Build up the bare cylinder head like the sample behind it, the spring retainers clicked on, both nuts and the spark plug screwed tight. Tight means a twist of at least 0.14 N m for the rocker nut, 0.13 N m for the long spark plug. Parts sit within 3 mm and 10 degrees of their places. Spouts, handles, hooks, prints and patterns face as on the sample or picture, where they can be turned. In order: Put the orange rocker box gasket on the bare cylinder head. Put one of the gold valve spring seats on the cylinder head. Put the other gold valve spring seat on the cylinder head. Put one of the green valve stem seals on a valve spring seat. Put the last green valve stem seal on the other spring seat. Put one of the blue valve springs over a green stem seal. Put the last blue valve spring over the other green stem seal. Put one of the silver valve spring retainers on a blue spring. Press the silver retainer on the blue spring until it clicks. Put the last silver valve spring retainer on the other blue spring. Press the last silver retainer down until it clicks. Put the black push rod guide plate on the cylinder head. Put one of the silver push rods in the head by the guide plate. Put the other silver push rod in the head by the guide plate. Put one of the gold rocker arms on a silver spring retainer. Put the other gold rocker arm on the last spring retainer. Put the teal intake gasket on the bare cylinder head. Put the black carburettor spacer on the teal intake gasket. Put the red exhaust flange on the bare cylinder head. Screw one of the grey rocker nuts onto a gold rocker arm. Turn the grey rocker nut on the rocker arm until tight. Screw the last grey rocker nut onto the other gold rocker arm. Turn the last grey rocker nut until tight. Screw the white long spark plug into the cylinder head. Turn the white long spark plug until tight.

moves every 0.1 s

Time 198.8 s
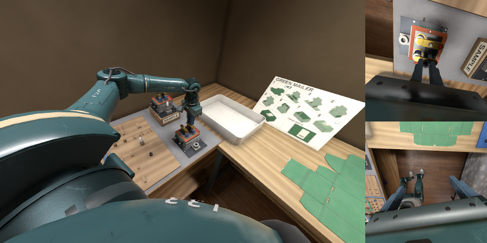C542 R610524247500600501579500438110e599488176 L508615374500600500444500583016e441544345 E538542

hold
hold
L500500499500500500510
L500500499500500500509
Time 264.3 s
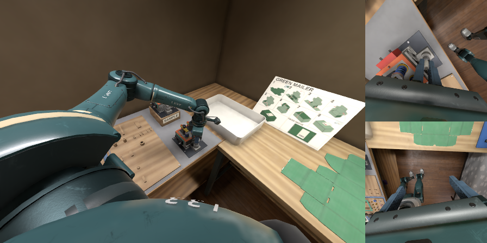C542 R610524247500600501579500438110e599488176 L516630354500600500467500406011e447546346 E538542

L501501500500562500500
L501501500500562500500
L501501500500562500500
L501501500500561500500e502498500
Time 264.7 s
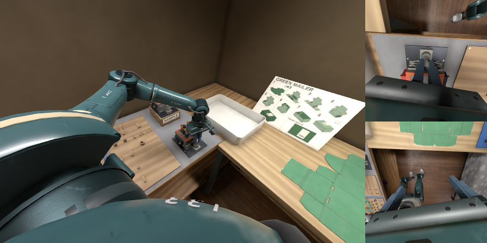C542 R610524247500600501579500438110e599488176 L516630354500600500410499456011e447546346 E538542

L501502500500561500500
L501502500500562500500
L501502500500562500500
L501502500500562500500e503496501
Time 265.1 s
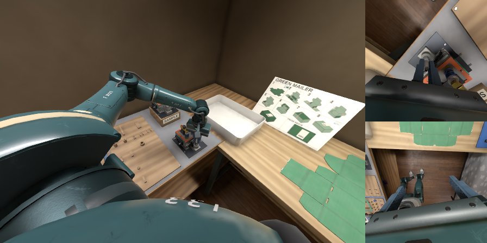C542 R610525247501600501579500438110e600488176 L516631354499600500414500550011e448546346 E538542

L501502500500561500500
L501502500500557500500
L501501500500537500500
L501501500500515500500
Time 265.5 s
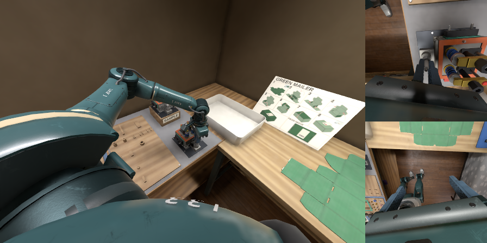C542 R610524247500600501579500438110e599488176 L516629354499600500470500595011e448544346 E538542

hold
hold
L501502500500500500510
L501502500500500500509
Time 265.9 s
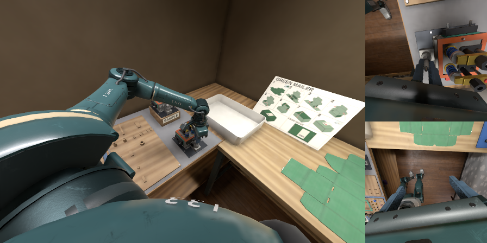C542 R610524247501600501579500438110e599488176 L517630354499600500473500596017e448544346 E538542

L500501500
hold
hold
L500499500
L500498500500496500500
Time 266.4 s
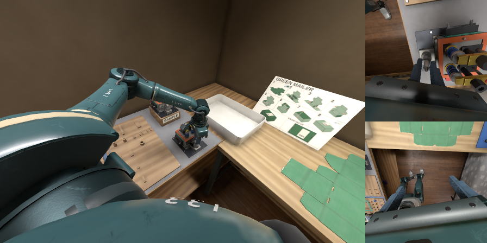C542 R610524247500600501579500438110e599488176 L517630354499600500473500596020e448544346 E538542

L500498500500476500500
L500499500500454500500
L500500500500443500500
L500500500500440500500e500500500
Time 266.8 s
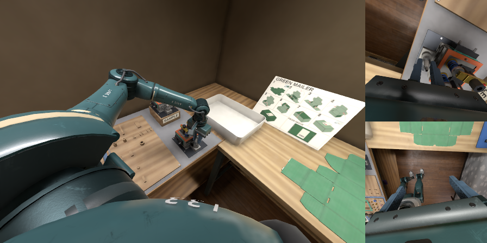C542 R610524247500600501579500438110e599488176 L516629354499600499421500561020e448544346 E538542

L500500500501440500500
L500500500501441500500
L500501500500441500500
L500500501500440499500
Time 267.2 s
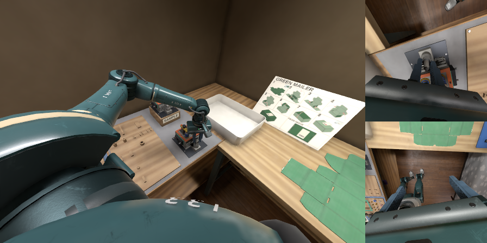C542 R610524247500600501579500438110e599488176 L516630354499600500402499480020e448545346 E538542

L500500500500439499500e500499500
L499500499500440500500
L500500500500441500500
L500500500500441500500
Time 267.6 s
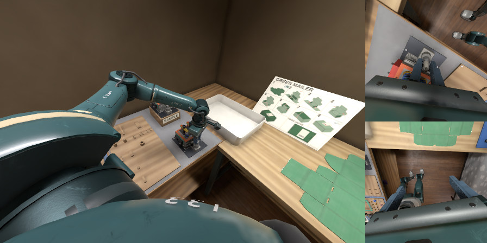C542 R610524247500600501579500438110e599488176 L516630354499600500442500419020e447546346 E538542

L500500500500440500500
L500500500500440500500
L500500500500440500500e500501500
L500501500500440500500
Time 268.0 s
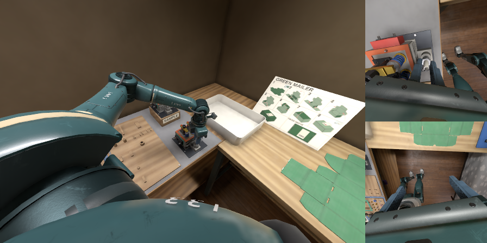C542 R610524247500600501579500438110e599488176 L516630354499600500523500403020e447547346 E538542

L500500500501440500500
L500500500500440500500
L500500500500441500500e500500500
L500500501500441500500
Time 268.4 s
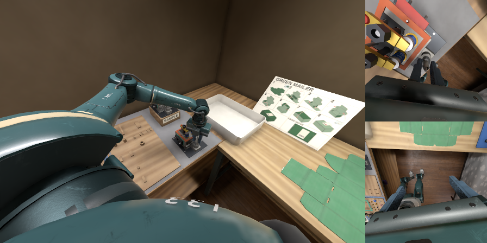C542 R610524247500600501579500438110e599488176 L516630354499600500593501463020e447548346 E538542

L500500500500441500500
L500500500500440500500
L500500500500440500500
L500500500500440500500e500501500
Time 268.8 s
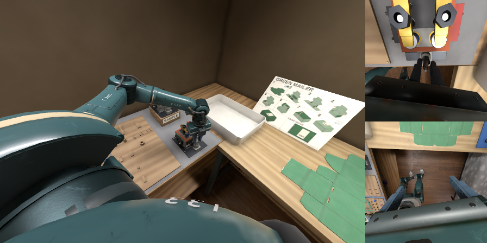C542 R610524247500600501579500438110e599488176 L517630354500600499593501536020e446549345 E538542

L499500500500440500500
L500500500500444500486
L500500500500464500500
hold
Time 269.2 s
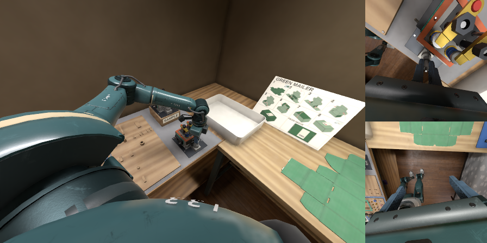C542 R610524247500600501579500438110e599488176 L516630354500600499544501590012e446549345 E538542

L501500500500498500500
hold
hold
L500500500500504500500
L500500500500524500500
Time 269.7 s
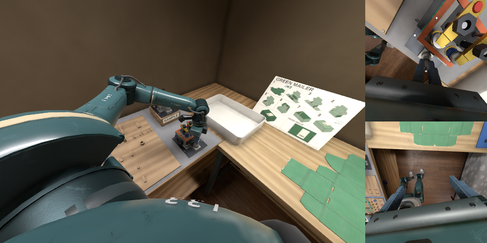C542 R610524247501600501579500438110e599488176 L516630354500600499545501589011e446550345 E538542

L501500500500546500500
L501500500500557500500e503495501
L501500500500559500500
L501500500500560500500
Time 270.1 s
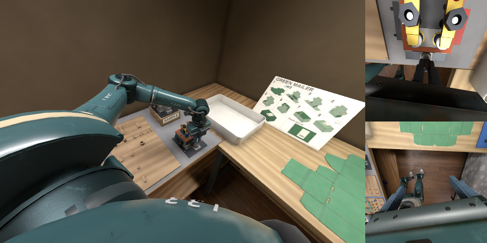C542 R610524247501600501579500438110e599488176 L516630354499600499589501546011e447548345 E538542

L500500500500560500500
L500500500500560500500
L501500500500559500500e503494501
L501500500500559500500
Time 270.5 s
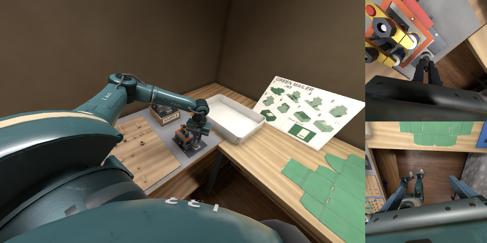C542 R610524247500600501579500438110e599488176 L516630354499600500593501464011e447547346 E538542

L501500500500560500500
L501500500500560500500
L500500500500560500500
L500500500500560500500
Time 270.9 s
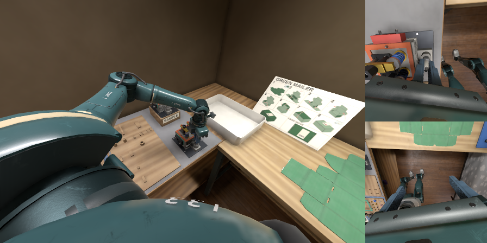C542 R610524247500600501579500438110e599488176 L516630354499600500523500403011e447547346 E538542

L501500500500559500500
L501500500500560500500e503494501
L501500500500560500500
L501500500500561500500
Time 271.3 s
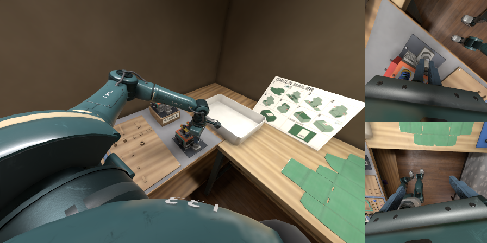C542 R610524247500600501579500438110e599488176 L516630354499600500442500419011e448545346 E538542

L501500500500559500500
L501500500500559500500
L501500500500559500500
L501500500500560500500
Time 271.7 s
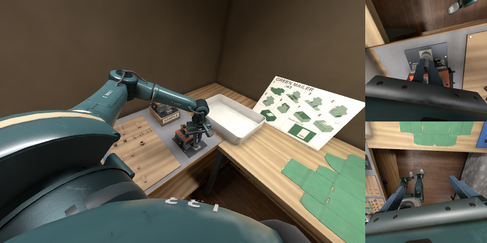C542 R610524247500600501579500438110e599488176 L516630354500600500400500490011e448545346 E538542

L501500500500560500500e501497500
L501500500500560500500
L501500500500560500500
L501500500500560500500
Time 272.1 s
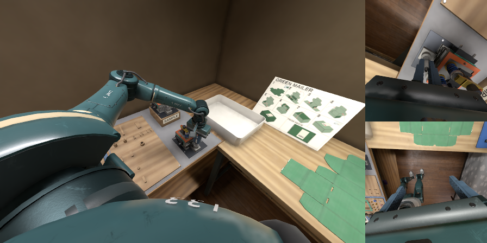C542 R610525247501600501579500438110e600488176 L516631354500600500427500569011e448545346 E538542

L501500500500556500500
L501500500500536500500e503495501
L501500500500515500500
hold
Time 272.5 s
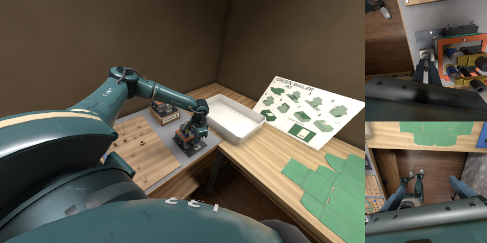C542 R610524247500600501579500438110e599488176 L516630354500600500473500596011e448543346 E538542

hold
L501500500500499500510
L501500500500499500508
hold
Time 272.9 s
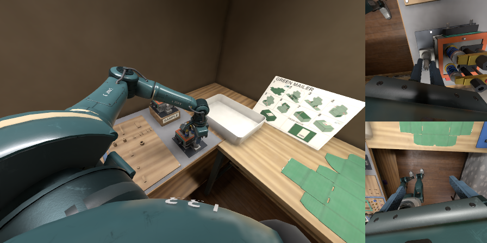C542 R610524247500600501579500438110e599488176 L517630354500600500473500596019e448543346 E538542

hold
hold
hold
L500500500500496500500
L500500500500476500500
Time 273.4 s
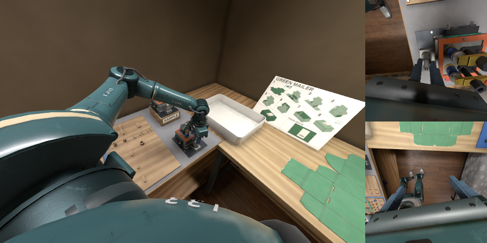C542 R610524247500600501579500438110e599488176 L516630354500600500471500596019e449543346 E538542

L500500500500454500500
L500500500500443500500
L499500500500441500500
L499500500500440500500
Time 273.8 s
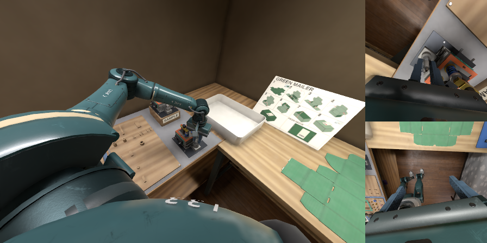C542 R610524247500600501579500438110e599488176 L516630354500600500415500552019e448544346 E538542

L500500500500440500500
L500500500500440500500e501500500
L500500501500440500500
L501500500500440500500
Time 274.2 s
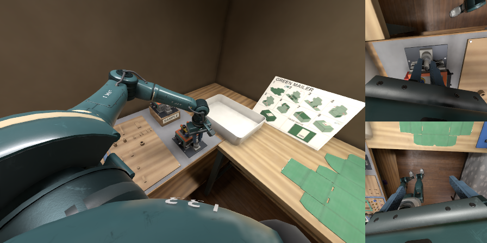C542 R610524247501600501579500438110e599488176 L516630354499600500408499460019e448545346 E538542

L500500500500440500500
L500500500500440500500
L499500500501441500500e500500500
L500500500501440500500
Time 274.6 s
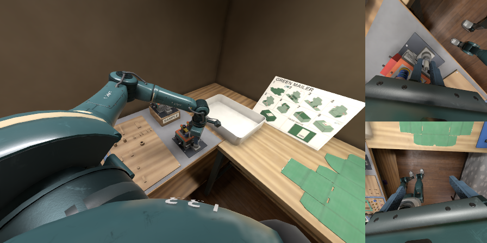C542 R610524247500600501579500438110e599488176 L516630354499600500471500404019e447546346 E538542

L501500500500440500500
L500500500500440500500
L500500500500440500500
L499500500500441500500e499500500
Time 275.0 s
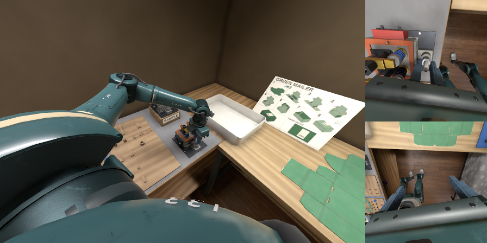C542 R610524247500600501579500438110e599488176 L516630354499600500553500415019e447548346 E538542

L500500500500441500500
L500499500500440500500
L500500499500440500500
L500500500501440500500
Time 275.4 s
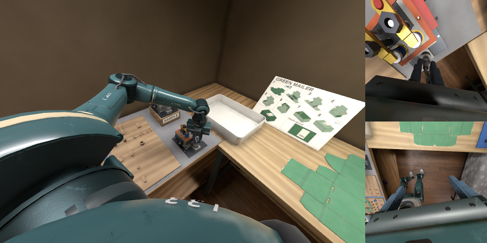C542 R610524247500600501579500438110e599488176 L516630354499600499597501474019e447548345 E538542

L500501500501441500500e500500500
L500501500500440500500
L500500500500440500500
L500500500500440500500
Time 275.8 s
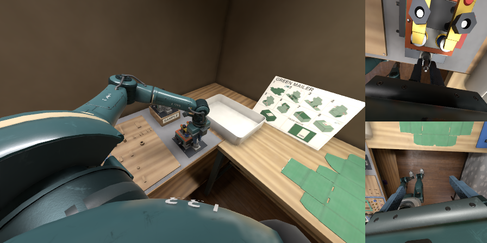C542 R610524247500600501579500438110e599488176 L516630354499600500583501556019e446549345 E538542

L500500500500444500487
L500500500500464500500
L500500500500485500500
hold
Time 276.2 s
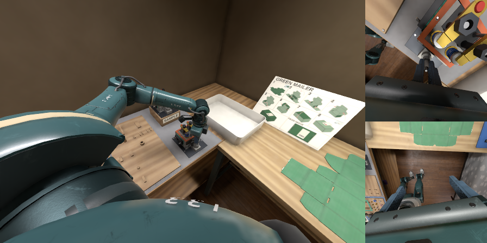C542 R610524247500600501579500438110e599488176 L516630354499600499542501591011e446550345 E538542

hold
hold
L500500501500504500500
L500500501500524500500e502494501
L500500501500546500500
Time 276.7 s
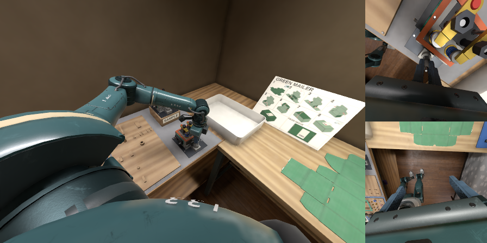C542 R610524247500600501579500438110e599488176 L516630354499600499547501588011e446549345 E538542

L500500501500557500500
L500500501500560500500
L500500501500560500500
L500500501500560500500
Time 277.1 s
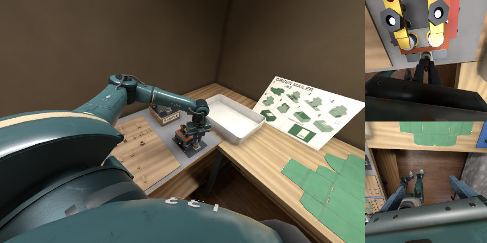C542 R610524247500600501579500438110e599488176 L516630353499600500596501527011e446549345 E538542

L500500501500559500500e503495501
L501500501500559500500
L501500501500560500500
L501500501500561500500
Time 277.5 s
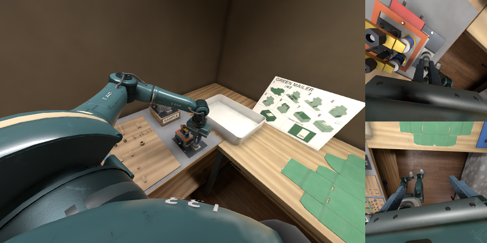C542 R610524247500600501579500438110e599488176 L516630354499600500577500437011e447547346 E538542

L501500501500560500500
L501500501500560500500
L501500501500560500500e504495501
L501500500500560500500
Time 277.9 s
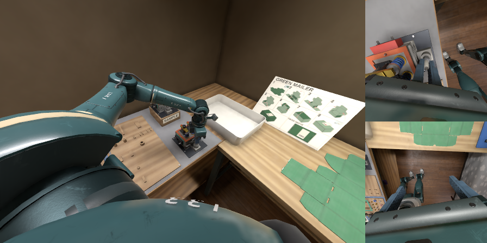C542 R610524247500600501579500438110e599488176 L516630354500600500513500401011e447547346 E538542

L501500500500560501500
L501500500500560501500
L501500500500560500500
L501500500500560500500
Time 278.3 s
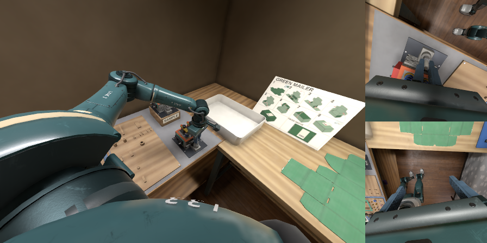C542 R610524247501600501579500438110e599488176 L516630354499600500434499425011e447546346 E538542

L501500500500560500500
L501500500500560500500e504495501
L501500500500559500500
L501500500500560500500
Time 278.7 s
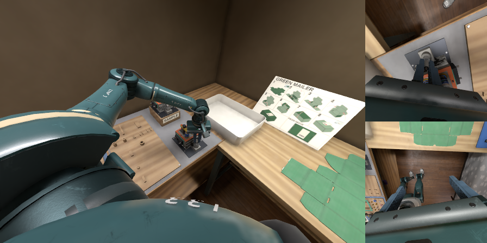C542 R610524247500600501579500438110e599488176 L516630354499600500401500511011e448544346 E538542

L501500500500561500500
L501500500500560500500
L501500500500560500500
L500500500500556500500e501497500
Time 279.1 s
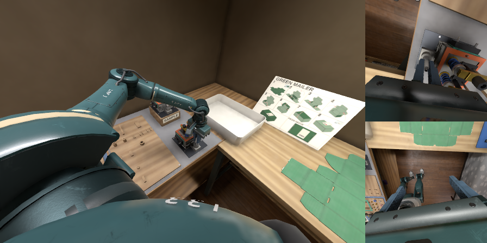C542 R610524247501600501579500438110e599488176 L516630354500600500444500583011e448544346 E538542

L500500500500536500500
hold
L500500500500503500500
hold
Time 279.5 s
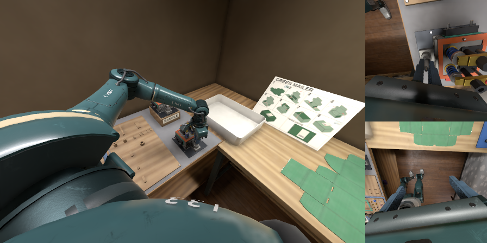C542 R610525247501600501579500438110e599488176 L516631354500600500473500596011e448544346 E538542

hold
L500500500500500500510
L500500500500500500509
hold
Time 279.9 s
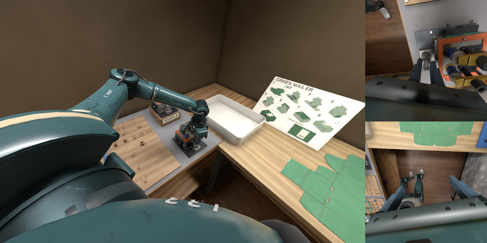C542 R610524247500600501579500438110e599488176 L516631354500600500473500596020e448544346 E538542

hold
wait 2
L500500500500496500500
L500500500500476500500
L500500500500454500500
